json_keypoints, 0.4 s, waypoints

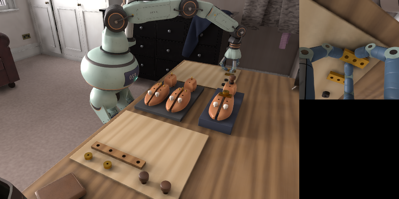R 524 422 8, -1 0 -100, 100 0 -1, 25, tips 0 -21 132, 18 10 132, -17 9 132. Base. Camera 698 -959 538, -42 76 -49, 88 48 0
{"arm": {"points": [524.4, 421.7, 128.0, 501.3, 422.2, 8.1, 546.2, 422.0, 7.9], "thumb": [0.0, -21.1, 132.0], "index": [17.9, 9.8, 132.3], "middle": [-17.4, 9.4, 132.3]}, "base": [0.0, 0.0, 0.000]}

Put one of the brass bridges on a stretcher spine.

{"arm": {"points": [514.4, 384.3, 164.3, 499.1, 384.9, 44.4, 528.4, 384.8, 44.2], "thumb": [0.0, -18.3, 131.3], "index": [12.9, 7.9, 130.4], "middle": [-12.4, 7.5, 130.4]}}
